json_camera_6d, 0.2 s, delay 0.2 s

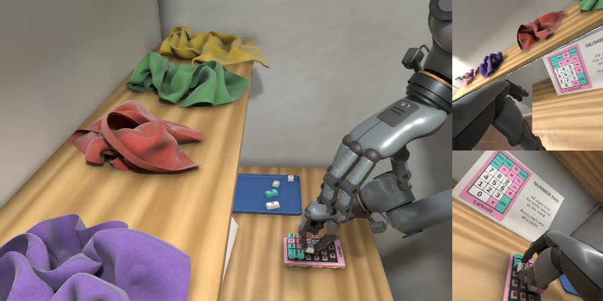R 196 214 988, -23 84 48, -91 -37 21, 4, tips 16 31 124, 25 59 125, 6 44 72, -13 41 64. L 190 55 574, 3 88 47, 95 -17 27, 96, tips 17 13 122, 29 -106 123, 6 -107 125, -18 -107 121. Camera 715, -3 -88 -47
{"right": {"position": [0.196, 0.214, 0.988], "rotation": [-0.356, 0.389, -0.850, -0.905, -0.369, 0.210], "gripper": 0.004, "thumb": [0.016, 0.031, 0.124], "index": [0.025, 0.059, 0.125], "middle": [0.006, 0.044, 0.072], "ring": [-0.013, 0.041, 0.064]}, "left": {"position": [0.190, 0.055, 0.574], "rotation": [-0.319, -0.434, 0.842, 0.947, -0.175, 0.269], "gripper": 0.096, "thumb": [0.017, 0.013, 0.122], "index": [0.029, -0.106, 0.123], "middle": [0.006, -0.107, 0.125], "ring": [-0.018, -0.107, 0.121]}}

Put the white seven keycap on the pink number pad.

{"right": {"position": [0.196, 0.221, 0.990], "rotation": [-0.372, 0.387, -0.844, -0.899, -0.377, 0.223], "gripper": 0.001, "thumb": [0.016, 0.033, 0.123], "index": [0.025, 0.057, 0.124], "middle": [0.006, 0.044, 0.072], "ring": [-0.013, 0.041, 0.064]}, "left": {"position": [0.190, 0.055, 0.574], "rotation": [-0.321, -0.434, 0.842, 0.947, -0.175, 0.270], "gripper": 0.096, "thumb": [0.017, 0.013, 0.122], "index": [0.029, -0.106, 0.123], "middle": [0.006, -0.107, 0.125], "ring": [-0.018, -0.107, 0.121]}}
